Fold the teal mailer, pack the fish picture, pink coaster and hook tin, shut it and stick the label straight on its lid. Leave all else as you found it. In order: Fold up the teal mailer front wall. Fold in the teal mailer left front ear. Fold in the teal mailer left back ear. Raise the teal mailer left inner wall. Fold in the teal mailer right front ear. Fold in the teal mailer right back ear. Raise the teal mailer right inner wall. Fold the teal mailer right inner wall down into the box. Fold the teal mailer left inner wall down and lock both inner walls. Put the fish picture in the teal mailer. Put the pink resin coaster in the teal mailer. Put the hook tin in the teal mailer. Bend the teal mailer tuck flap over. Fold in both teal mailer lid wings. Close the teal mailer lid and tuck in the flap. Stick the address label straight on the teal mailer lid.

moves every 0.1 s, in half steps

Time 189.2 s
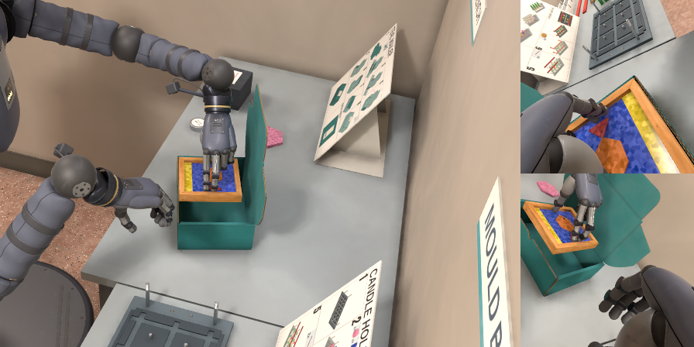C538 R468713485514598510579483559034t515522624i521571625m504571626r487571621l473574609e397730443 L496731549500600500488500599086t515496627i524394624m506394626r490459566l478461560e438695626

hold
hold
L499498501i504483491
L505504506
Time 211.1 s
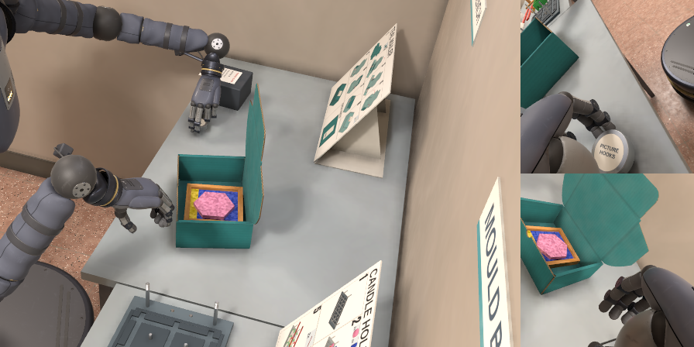C538 R468713485514598510579482559034t515522624i521571625m504571626r487571621l473574609e397730442 L484760640500600498517502599045t515482624i524423625m506422625r490460564l479461558e415702664

Lt501480496i499512498m500513497r500500497
Lt501479496r500500497l501499498
Lr500500497l501499498
Lr500500497l500499498
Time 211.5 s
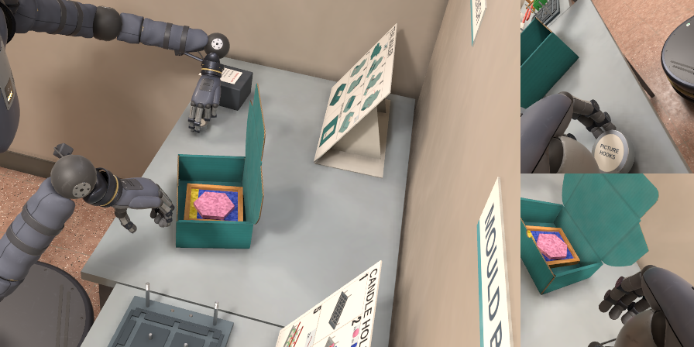C538 R468713485514598510579482559034t515522624i521571625m504571626r487571621l473574609e397730442 L484760640500600498517502599044t515482624i524424625m507423625r490460561l479460555e415702664

L500498500
L500492500t501480496i499510499r500499497l500500498
L500474500
L500444500t501481496i499509499m499511498l500499498
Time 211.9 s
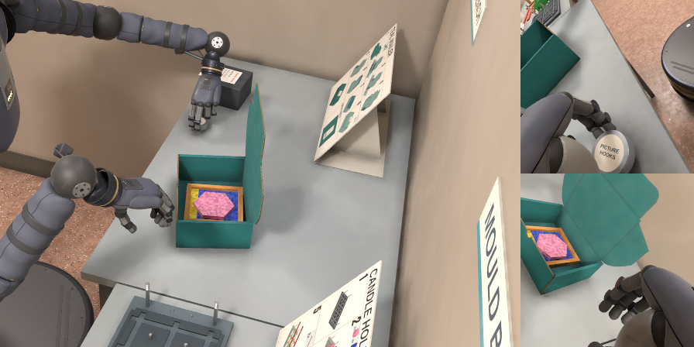C538 R468713485514598510579482559034t515522624i521571625m504571626r487571621l473574609e397730442 L484758640500600498517502599044t515482624i524424625m507423625r490459557l479459552e415701664

L500422500m499510498r499499499
L499414499t501482497
L499418487500498500500t501483497i499508499r500498499e501466516
L502426463500494500500t501484497m500509498
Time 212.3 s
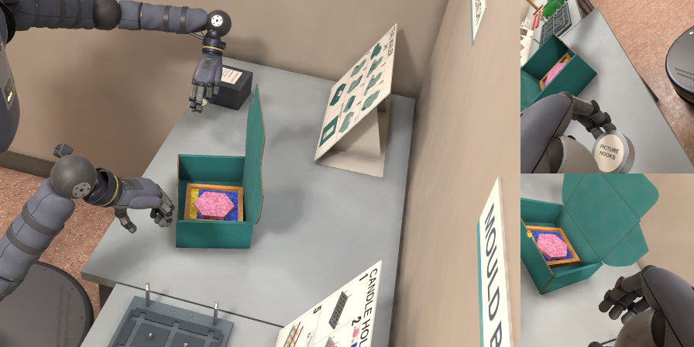C538 R468713485514598510579482559034t515522624i521571625m504571626r487571621l473574609e397730442 L484741639500600498517502599044t515483624i524424625m506423625r490458556l478458551e414695668

L505442437500492500500
L506468414500488500500
L509488399499486501500
L510498394499484501500
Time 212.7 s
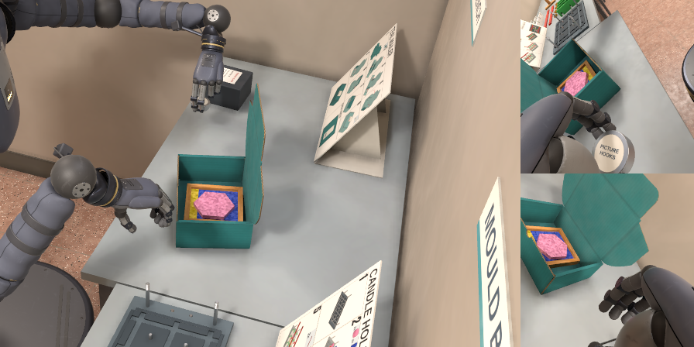C538 R468713485514598510579482559034t515522624i521571625m504571626r487571621l473574609e397730442 L485733622500600499509501600044t515483624i524424625m506423625r490457556l478458551e416695666

L515500396500484500500e521508473
L517500396500484500500e527504468
L522498395499484499500e532504461
L523500397499484499500e534504457
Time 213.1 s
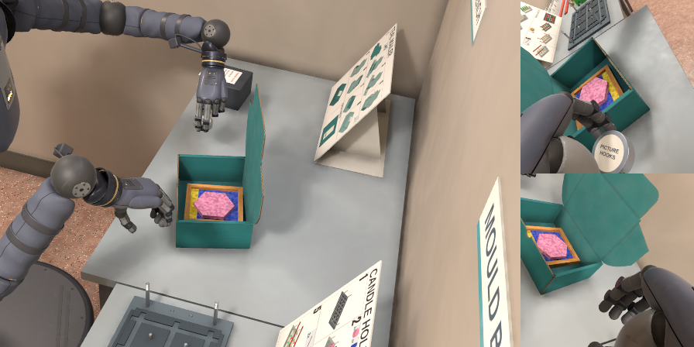C538 R468713485514598510579482559034t515522624i521571625m504571626r487571621l473574609e397730443 L489733600500600499497501600044t515483624i524424625m506423625r490457556l478458551e422696659

L523500397499484499500
L523500397499484499500
L524500398499484499500
L523500399500486500500
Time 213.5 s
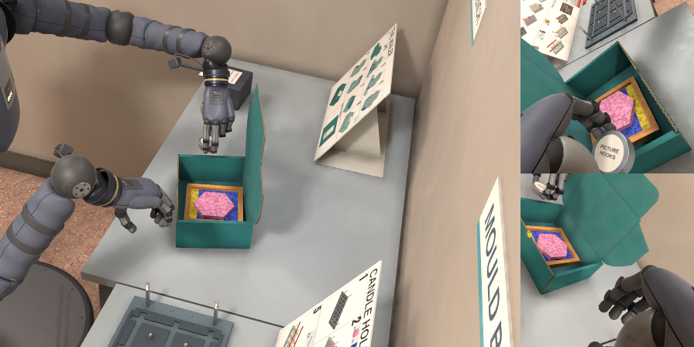C538 R468713485514598510579483559034t515522624i521571625m504571626r487571621l473574609e397730443 L494733578500600498485502599044t515483624i524424625m506423625r490457556l478458551e430697647

L522500398500486500500
L522500398499484499500
L519512410500486497500e525496438
L515534433501490499500e514504450
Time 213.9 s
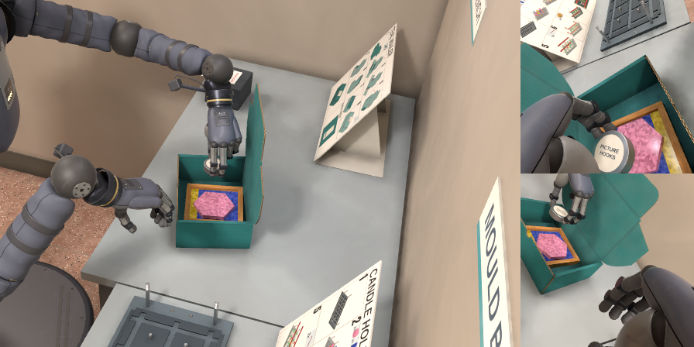C538 R468713485514598510579482559034t515522624i521571625m504571626r487571621l473574609e397730442 L499734557500600498475502597044t515483624i524424625m506423625r490457556l478458551e436696633

L509552459500494500500e503518465
L504562483e494528481
L502560496
L501550501
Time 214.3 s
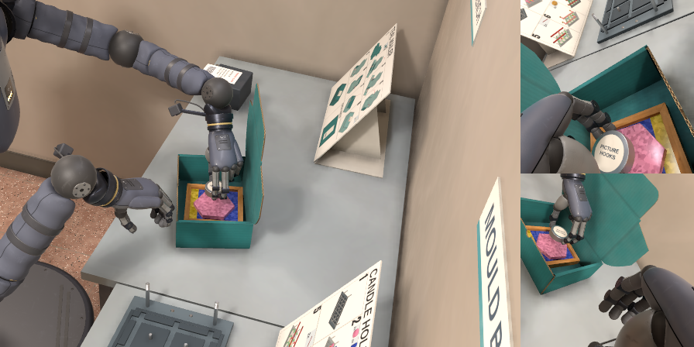C538 R468713485514598510579482559034t515522624i521571625m504571626r487571621l473574609e397730442 L500746551500600498472501596044t515483624i524424625m506423625r490457556l478458551e436701627

L499540501
L499532501
L500522500
L500510500
